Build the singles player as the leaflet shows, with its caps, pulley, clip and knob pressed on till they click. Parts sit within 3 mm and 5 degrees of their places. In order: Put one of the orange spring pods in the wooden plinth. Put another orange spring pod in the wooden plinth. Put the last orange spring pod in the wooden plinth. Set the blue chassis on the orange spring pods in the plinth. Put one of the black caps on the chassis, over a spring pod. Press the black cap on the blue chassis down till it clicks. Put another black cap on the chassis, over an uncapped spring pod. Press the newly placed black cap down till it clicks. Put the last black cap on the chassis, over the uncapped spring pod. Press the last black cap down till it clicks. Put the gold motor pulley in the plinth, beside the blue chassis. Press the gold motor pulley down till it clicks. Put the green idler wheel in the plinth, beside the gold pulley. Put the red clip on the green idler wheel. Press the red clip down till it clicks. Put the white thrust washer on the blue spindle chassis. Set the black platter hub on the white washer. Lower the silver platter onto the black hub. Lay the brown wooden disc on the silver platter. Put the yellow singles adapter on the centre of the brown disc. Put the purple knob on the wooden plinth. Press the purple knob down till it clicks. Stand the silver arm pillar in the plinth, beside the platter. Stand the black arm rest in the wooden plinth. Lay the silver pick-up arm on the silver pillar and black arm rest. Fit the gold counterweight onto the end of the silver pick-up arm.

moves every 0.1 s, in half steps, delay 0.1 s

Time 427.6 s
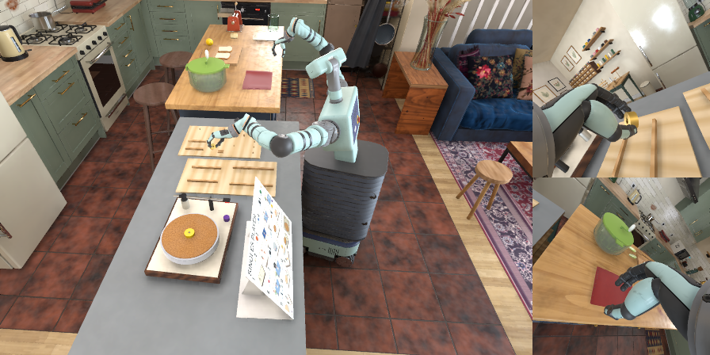C543 R520691728500600500413500550037t513514605i520564606m505564606e594690744 L437737562451587501578544544020t513482604i521449607m505448604e519697511

L468500417522472510500
L468498419522472510500
L468500419520472509500
L468500417520472509500
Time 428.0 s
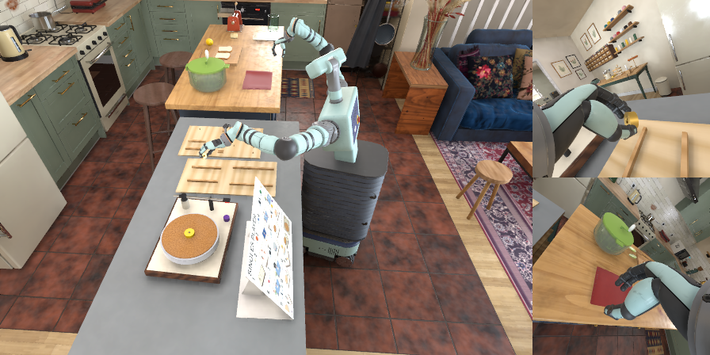C543 R520691728500600500413500550037t513514605i520564606m505564606e594690744 L429737543445583504564539567020t513482604i521449607m505448604e523697507

L467500418520472509500
L468498419520472509500
L467498421522472510500
L467500421522472510500
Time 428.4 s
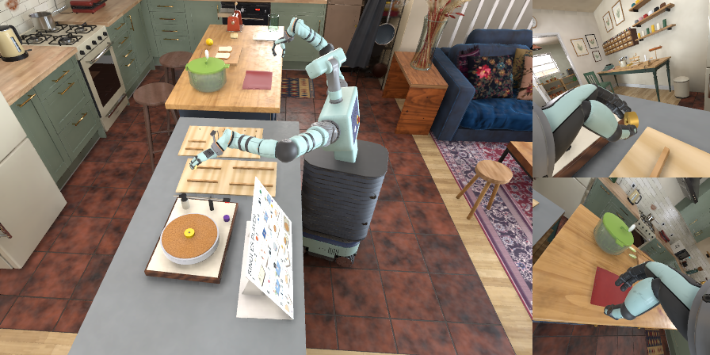C543 R520691728500600500413500550037t513514605i520564606m505564606e594690744 L421738525439579505545530584020t513481604i521449607m505448604e524699506

L467498421520472509500
L467498421520472509500
L466498423521472507500e469506524
L466498425520472509500e463506530
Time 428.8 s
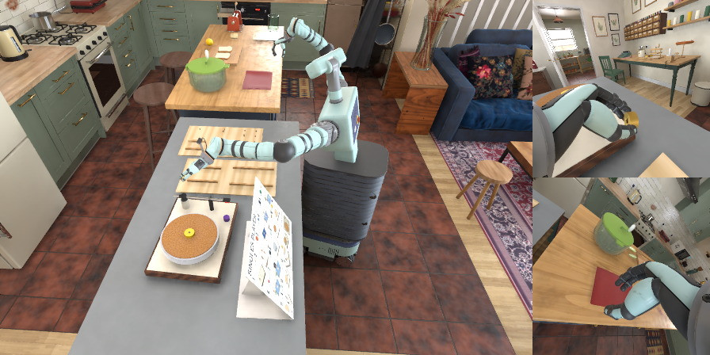C543 R520691728500600500413500550037t513514605i520564606m505564606e594690744 L413738507433574504524516596020t513481604i521449607m505448604e521701508

L466496427520472509500
L471498435519476508500
L477502447514480508500
L488516468507488504500m500502499
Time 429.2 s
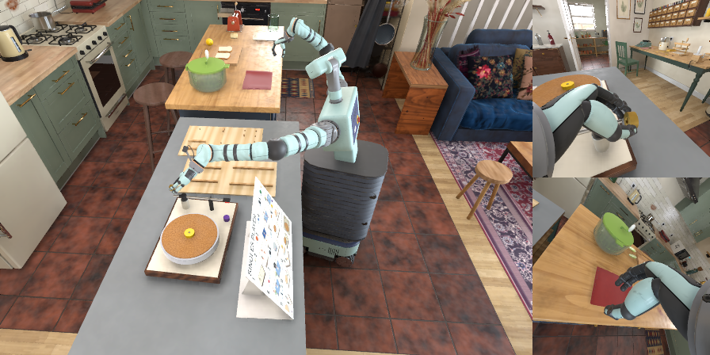C543 R520691728500600500413500550037t513514605i520564606m505564606e594690744 L405739491428570502505502600020t513481604i521449607m505448604e514703514

L497530489502496501500
L502530501
L504520502
L503508504
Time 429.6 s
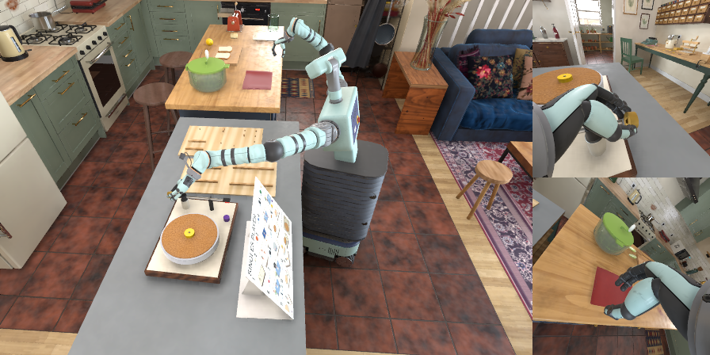C543 R520691728500600500413500550037t513514605i520564606m505564606e594690744 L404745488428569501501500600020t513482604i521449607m505448604e510707516

hold
hold
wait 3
L505496503
L507496504
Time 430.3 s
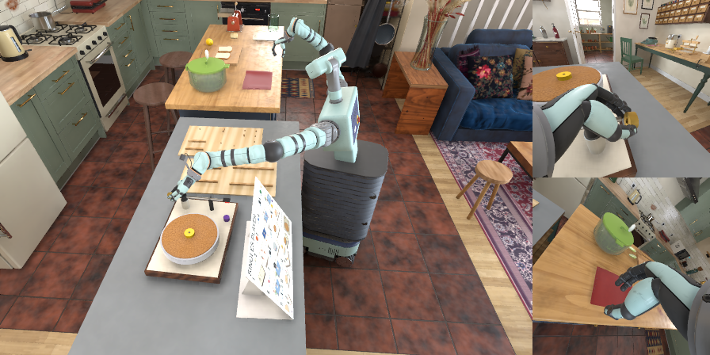C543 R520691728500600500413500550037t513514605i520564606m505564606e594690744 L404746488428569501501500600020t513482604i521449607m505448604e510707517

hold
hold
L502494501502500501500
hold
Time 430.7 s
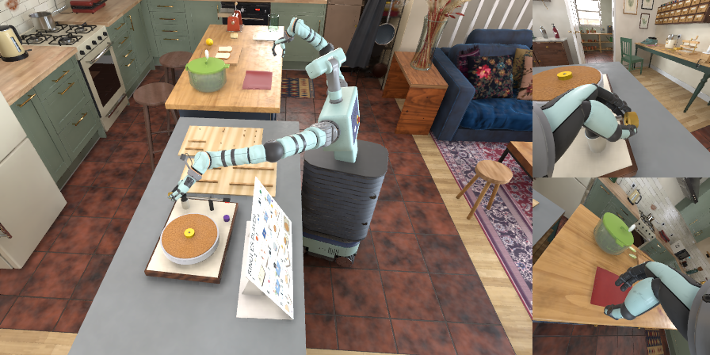C543 R520691728500600500413500550037t513514605i520564606m505564606e594690744 L404746488428569501501500600020t513482604i521449607m505448604e510707516

L505494498501500507500
L508492493501500514500
L508490493502502517500
L506492497
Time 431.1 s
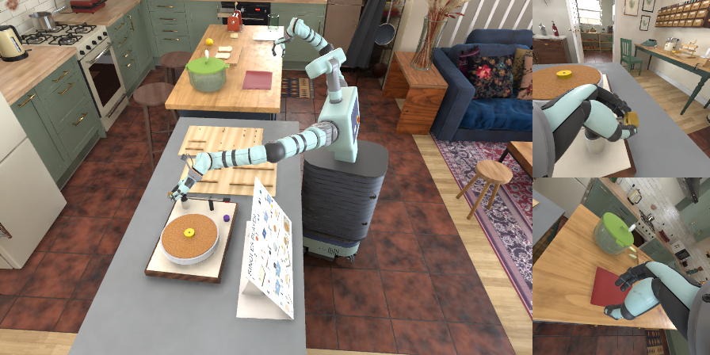C543 R520692728500600500413500550037t513514605i520564606m505564606e594690744 L404745488424565502501499600020t513482604i521449607m505448604e512707514

L507494499
L506496501
hold
hold
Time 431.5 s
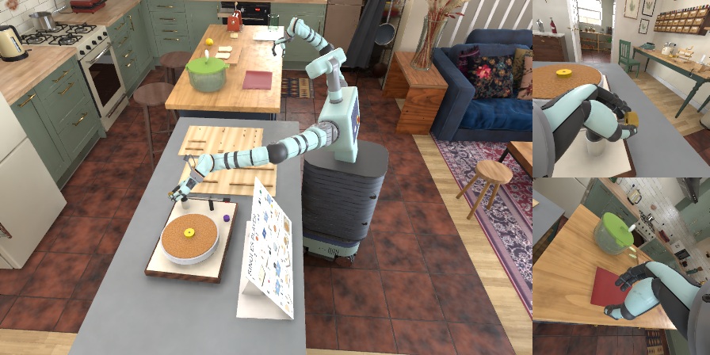C543 R520691728500600500413500550037t513514605i520564606m505564606e594690744 L405745487421562503502499600020t513482604i521449607m505448604e514707513

L504496500499500502500
L504496500499500506500
L507498499501500507500
L509498500502502505500
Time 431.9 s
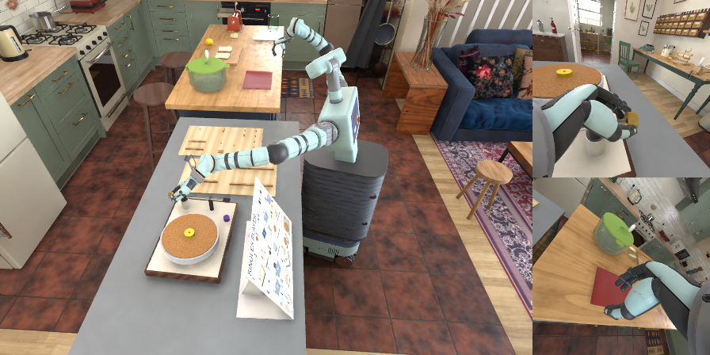C543 R520691728500600500413500550037t513514605i520564606m505564606e594690744 L405745487420560502502499600020t513482604i521449607m505448604e514707512

L509498500
L512496499
L512496499
L509496500
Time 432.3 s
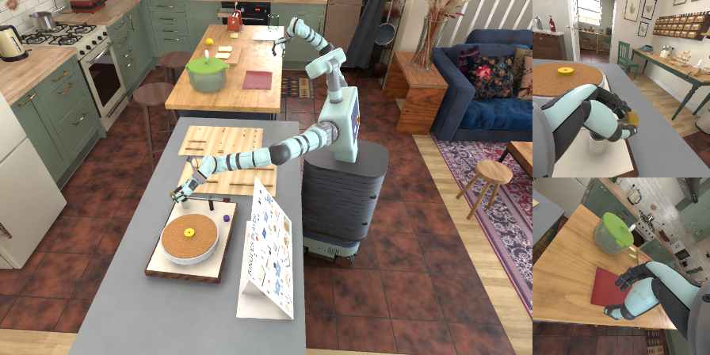C543 R520691728500600500413500550037t513514605i520564606m505564606e594690744 L407745487419558503503498600020t513482604i521449607m505448604e516706510

L506496501
hold
hold
L509496500
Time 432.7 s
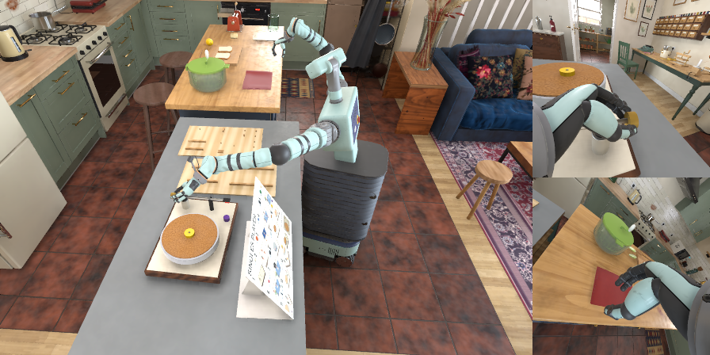C543 R520691728500600500413500550037t513514605i520564606m505564606e594690744 L407745487419558503503498600020t514482604i521449607m505448604e517706510

L516496500
L522496498501500503500
L523496499
L519496499
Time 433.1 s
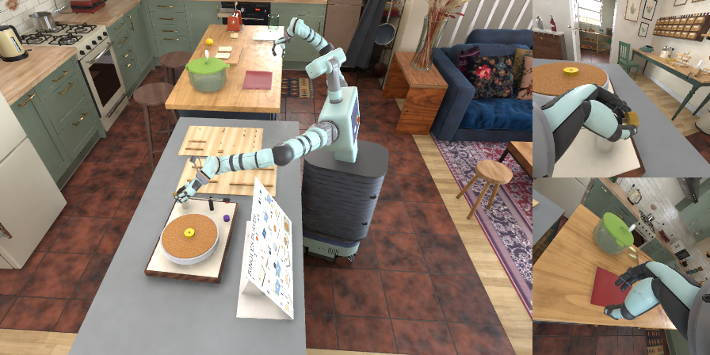C543 R520691728500600500413500550037t513514605i520564606m505564606e594690744 L410745486418557503503498600020t514482604i521449607m506448604e519705508

L512496499t502492498i498506498m500501499
L507496499t501497500i499502500m500501500
L506496501499500502500t500501500i500499500m500499500
Lt500502500i500499500
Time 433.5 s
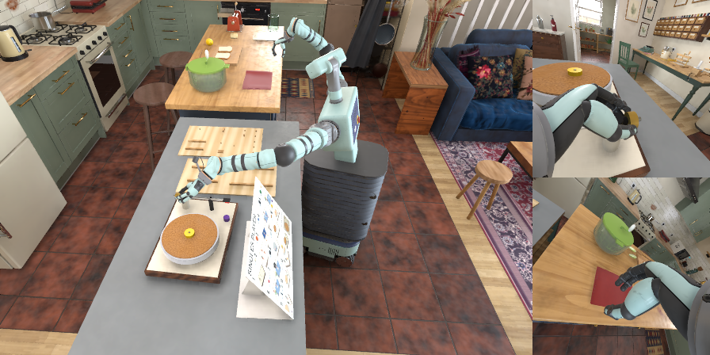C543 R520691728500600500413500550037t513514605i520564606m505564606e594690744 L412745486418557503503498600022t514482604i521448607m506448604e522704506

Lt500502500i500499499m500497500
Lt500502500i500498499m500497500
L502496501t500505500i500494499m500493500
Lt499503500i499490499m500493501
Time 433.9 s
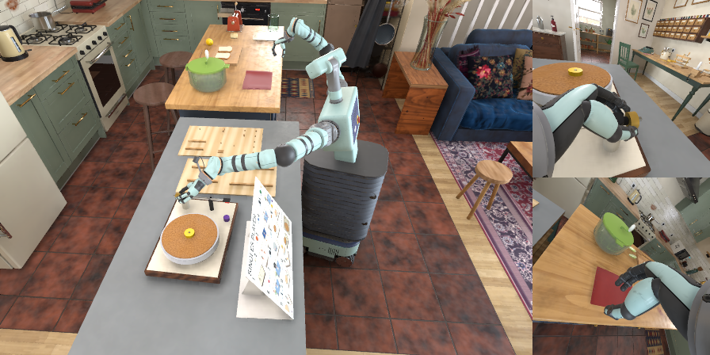C543 R520691728500600500413500550037t513514605i520564606m505564606e594690744 L413745486418557503503499600026t514484604i521446606m506445604e522704506

Lt499500500i499492500
Lt499497500i499496500
hold
Lt500498500i500501500m500499500
hold
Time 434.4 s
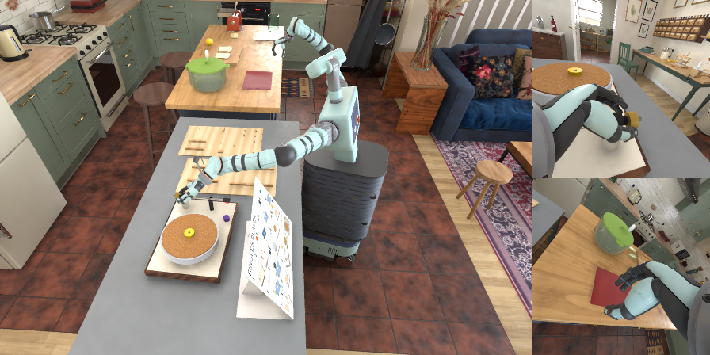C543 R520691728500600500413500550037t513514605i520564606m505564606e594690744 L412745486418557503503499600033t513484604i520438606m506438605e522704506

hold
L502494501
L503482499
L504464500
L505442503
L507420504t500502500i500497500m500497500
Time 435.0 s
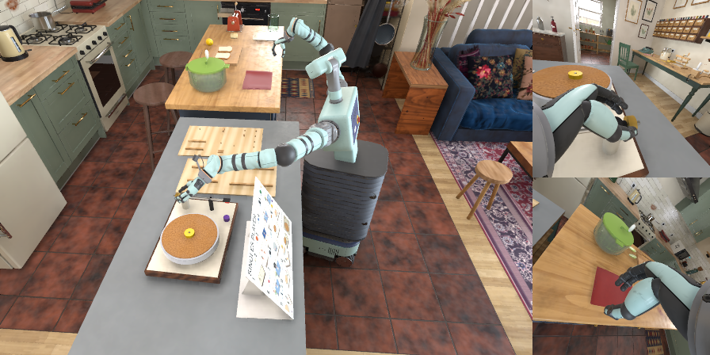C543 R520691728500600500413500550037t513514605i520564606m505564606e594690744 L413742486418557503503499600033t513484604i520438606m506438605e522704506

L515404506t500508500i500492500m500492500
L527396512t500513500i500487500m500487500
L543402521
L557416529
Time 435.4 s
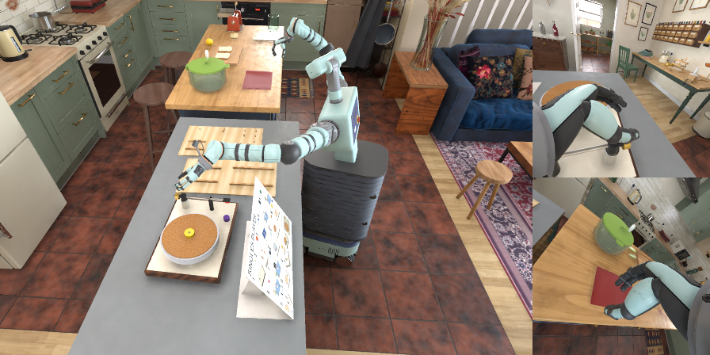C543 R520691728500600500413500550037t513514605i520564606m505564606e594690744 L416722488418557503503499600047t513490605i520430606m506430605e527699504

L564440532
L566462533
L559478529
L549488524
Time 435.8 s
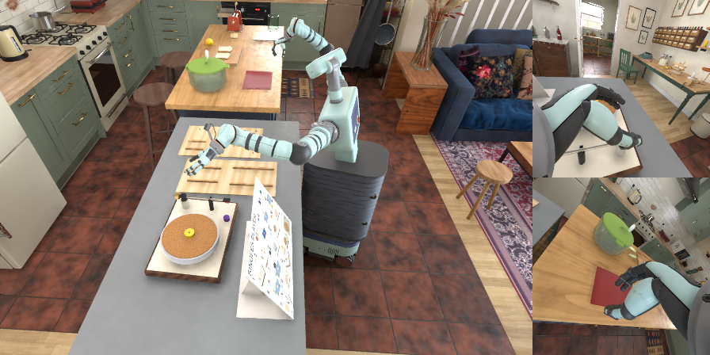C543 R520691728500600500413500550037t513514605i520564606m505564606e594690744 L429709494418557503503499600059t513497604i520425606m506424605e537697499

L533494518
L523496512
L513498505
hold
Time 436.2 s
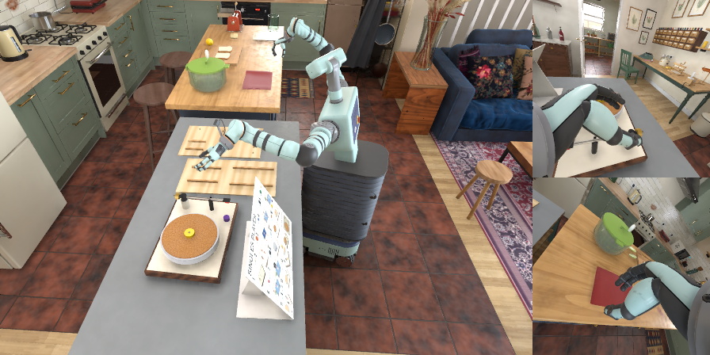C543 R520691728500600500413500550037t513514605i520564606m505564606e594690744 L437708498418557503503499600060t513497604i520425606m506424605e543697497

hold
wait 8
L504496502
hold
hold
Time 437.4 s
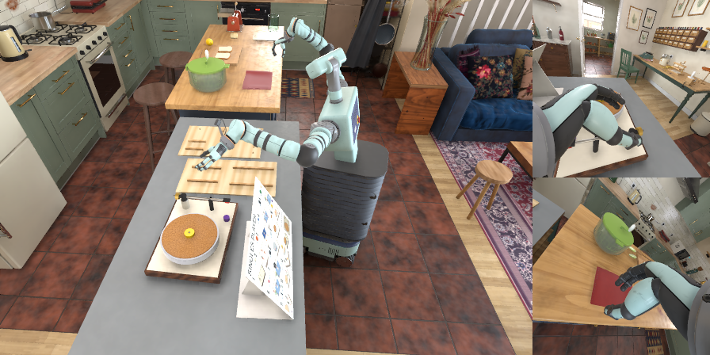C543 R520691728500600500413500550037t513514605i520564606m505564606e594690744 L437708499418557503503499600060t513497604i520425606m506424605e543697496

hold
hold
hold
hold
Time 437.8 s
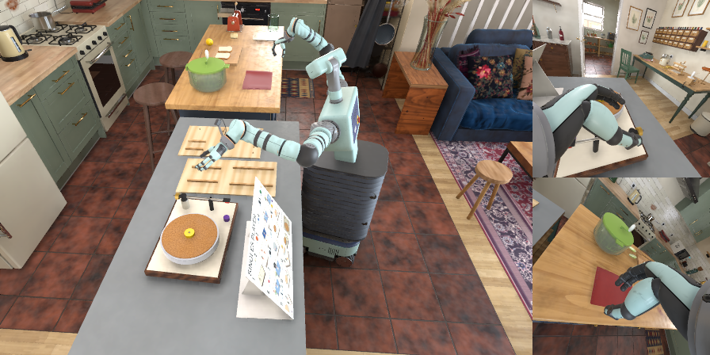C543 R520691728500600500413500550037t513514605i520564606m505564606e594690744 L437708499418557503503499600060t513497604i520425606m506424605e543697496

done
